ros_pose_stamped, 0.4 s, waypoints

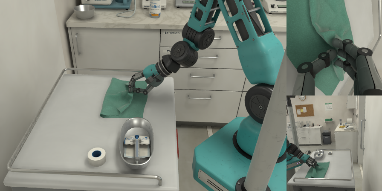R 457 140 955, 55 52 -65, 64 24 73, 0, tips 0 -4 120, 19 4 121, 0 11 123, -19 5 121. Camera -222 696 1533, 62 -54 -57, -66 -75 0
pose: {position: {x: 0.4568, y: 0.1399, z: 0.9553}, orientation: {x: 0.466, y: 0.780, z: 0.402, w: 0.114}}
gripper: {position: 0.0001}
thumb: {thumb_x: 0.0000, thumb_y: -0.0043, thumb_z: 0.1198}
index: {index_x: 0.0193, index_y: 0.0042, index_z: 0.1212}
middle: {middle_x: 0.0000, middle_y: 0.0106, middle_z: 0.1233}
ring: {ring_x: -0.0193, ring_y: 0.0053, ring_z: 0.1215}

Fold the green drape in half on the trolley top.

pose: {position: {x: 0.4562, y: 0.1393, z: 0.9474}, orientation: {x: 0.570, y: 0.736, z: 0.361, w: 0.048}}
gripper: {position: 0.0000}
thumb: {thumb_x: 0.0000, thumb_y: -0.0018, thumb_z: 0.1187}
index: {index_x: 0.0193, index_y: 0.0047, index_z: 0.1217}
middle: {middle_x: 0.0000, middle_y: 0.0081, middle_z: 0.1225}
ring: {ring_x: -0.0193, ring_y: 0.0055, ring_z: 0.1216}
